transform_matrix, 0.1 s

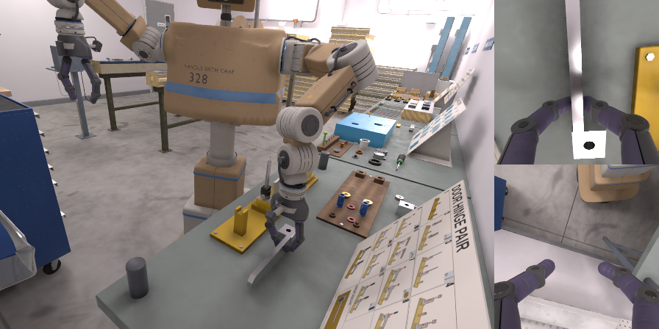R 358 -291 1146, 0 0 -100, 12 99 0, 50, tips 0 -33 146, 0 33 147. L 450 292 865, 0 0 -100, -43 -90 0, 6, tips 0 12 145, 0 -10 146. Base. Camera 969 275 1311, -89 -15 -42, -20 98 8
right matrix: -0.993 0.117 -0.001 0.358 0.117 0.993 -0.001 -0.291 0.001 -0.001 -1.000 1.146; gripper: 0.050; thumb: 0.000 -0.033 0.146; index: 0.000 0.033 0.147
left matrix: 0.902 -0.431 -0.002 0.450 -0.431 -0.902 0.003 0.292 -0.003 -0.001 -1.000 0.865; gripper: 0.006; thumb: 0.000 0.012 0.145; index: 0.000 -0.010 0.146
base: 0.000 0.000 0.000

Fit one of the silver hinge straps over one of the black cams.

right matrix: -0.993 0.117 -0.001 0.358 0.117 0.993 0.000 -0.291 0.001 0.000 -1.000 1.146; thumb: 0.000 -0.034 0.146
left matrix: 0.902 -0.431 -0.003 0.449 -0.431 -0.902 0.001 0.290 -0.003 0.000 -1.000 0.899; gripper: 0.000; thumb: 0.000 -0.009 0.134; index: 0.000 0.023 0.126
